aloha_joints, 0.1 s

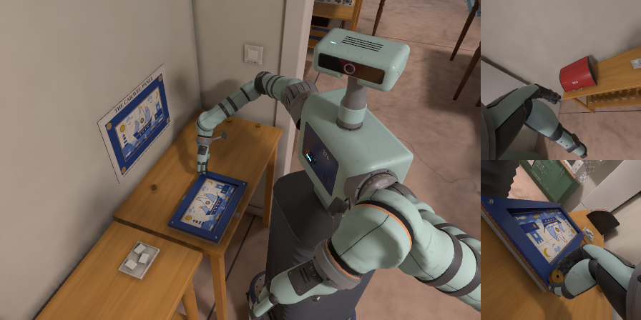R joints -4 71 -20 95 120 -54 -54, 334 -413 45, 0 0 -100, 54 84 0, 18, tips 10 22 104, 18 53 105, 3 53 105. L joints -12 114 54 95 141 -105 55, 378 414 575, 0 0 -100, -100 0 0, 81, tips 13 10 103, 18 -89 104, 3 -90 105. Torso joints 332. Base. Camera 511 600 1092, -23 -68 -70, -95 31 0
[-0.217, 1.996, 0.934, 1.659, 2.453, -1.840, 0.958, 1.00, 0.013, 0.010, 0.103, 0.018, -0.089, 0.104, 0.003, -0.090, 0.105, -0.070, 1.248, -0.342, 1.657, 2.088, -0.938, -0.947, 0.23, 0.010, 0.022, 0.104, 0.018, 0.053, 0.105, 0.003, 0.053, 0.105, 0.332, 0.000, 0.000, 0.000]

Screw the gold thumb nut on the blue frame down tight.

[-0.216, 1.996, 0.934, 1.660, 2.452, -1.840, 0.959, 1.00, 0.013, 0.010, 0.103, 0.018, -0.089, 0.104, 0.003, -0.090, 0.105, -0.072, 1.247, -0.341, 1.659, 2.086, -0.937, -0.950, 0.05, 0.012, 0.024, 0.104, 0.018, 0.051, 0.105, 0.003, 0.051, 0.105, 0.332, 0.000, 0.000, 0.000]
